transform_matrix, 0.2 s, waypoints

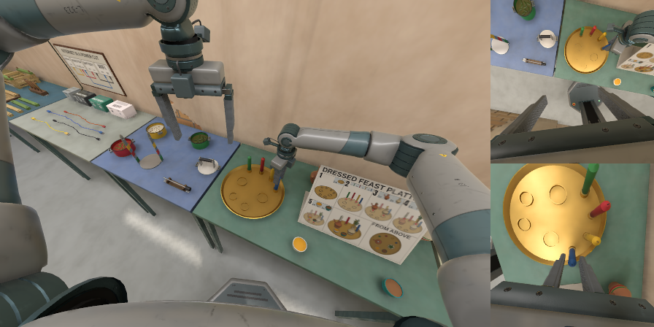R 609 -103 110, 0 0 -100, 82 -57 0, 34. L 455 148 471, 0 0 -100, 0 -100 0, 128. Base. Camera 135 8 739, 66 7 -75, 10 -99 0
right matrix: 0.569 0.822 0.004 0.609 0.822 -0.569 -0.001 -0.103 0.001 0.004 -1.000 0.110; gripper: 0.034
left matrix: 1.000 0.000 -0.002 0.455 0.000 -1.000 0.000 0.148 -0.002 0.000 -1.000 0.471; gripper: 0.128
base: 0.000 0.000 0.000

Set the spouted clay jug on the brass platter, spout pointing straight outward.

right matrix: 0.571 0.821 0.000 0.610 0.821 -0.571 0.000 -0.106 0.000 0.000 -1.000 0.146
left matrix: 1.000 0.000 -0.001 0.455 0.000 -1.000 0.000 0.148 -0.001 0.000 -1.000 0.471
base: 0.000 0.000 0.001
